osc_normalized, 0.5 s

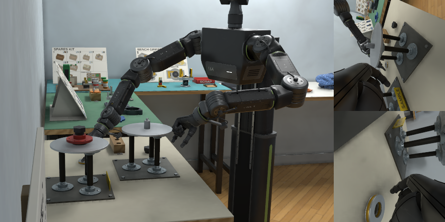R 685 -203 29, 44 -37 -82, 64 77 0, 54, tips 12 -6 104, 13 85 105, 5 36 62, -9 34 55, -18 33 50. L 558 253 182, 57 -10 -82, 18 98 0, 36, tips 12 -6 104, 13 -72 105, 5 -37 62, -8 -34 56, -18 -33 50. Base. Camera 1575 1510 649, -59 -78 -21, -80 60 2

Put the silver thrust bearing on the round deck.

[0.000, -0.004, -0.056, 0.000, 0.000, 0.000, -0.14, 0.004, 0.042, 0.001, -0.001, -0.024, 0.001, 0.000, 0.000, 0.000, 0.000, 0.000, 0.000, 0.000, 0.000, 0.000, 0.000, 0.000, 0.000, 0.000, 0.000, 0.000, 0.12, 0.000, 0.000, 0.000, 0.000, 0.000, 0.000, 0.000, 0.000, 0.000, 0.000, 0.000, 0.000, 0.000, 0.000, 0.000, 0.000, 0.000, 0.000]
